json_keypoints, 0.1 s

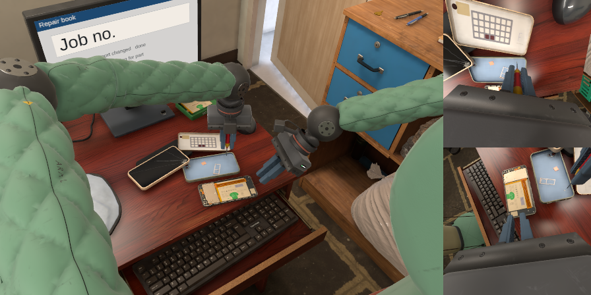R 587 -259 48, 18 64 -74, 96 -27 0, 13. L 724 -235 60, 0 0 -100, -49 -87 0, 13. Base. Camera 95 211 824, 58 -40 -71, -53 -85 4
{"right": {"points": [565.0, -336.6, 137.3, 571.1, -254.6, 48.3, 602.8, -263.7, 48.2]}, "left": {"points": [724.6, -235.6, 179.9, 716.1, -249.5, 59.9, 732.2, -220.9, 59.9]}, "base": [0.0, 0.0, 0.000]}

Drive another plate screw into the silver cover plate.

{"right": {"points": [565.2, -336.6, 136.9, 571.0, -254.6, 47.9, 602.8, -263.6, 47.9]}, "left": {"points": [725.2, -235.5, 175.0, 719.8, -243.9, 55.0, 729.6, -226.5, 55.0]}, "base": [-0.1, 0.0, 0.000]}
